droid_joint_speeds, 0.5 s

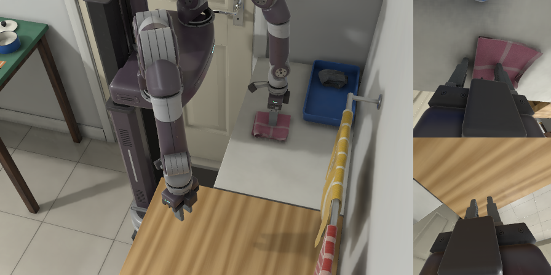R joints 64 22 37 100 0 21 -40, 211 -501 952, 0 -1 -100, -41 -91 0, 24. L joints -20 46 39 88 36 7 -13, 377 52 815, -1 -7 -100, 5 -100 7, 62. Torso joints 791. Base. Camera 503 -1157 2070, -20 63 -75, 96 26 -4

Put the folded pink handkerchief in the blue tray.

[0.00, 0.01, 0.00, -0.01, 0.00, 0.01, 0.00, 0.75, -0.08, 0.10, -0.15, 0.05, -0.07, 0.01, 0.14, 0.69, -0.001, 0.000, 0.000, 0.000]
